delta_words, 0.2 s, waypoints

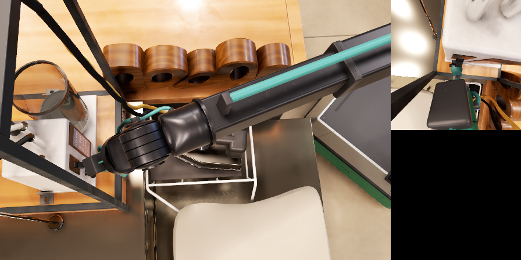R -207 749 144, -64 77 -4, -35 -26 90, 40. Camera 951, -1 96 28, 100 1 0

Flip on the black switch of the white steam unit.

R left 7 up 4 tipnear 1 cw 1
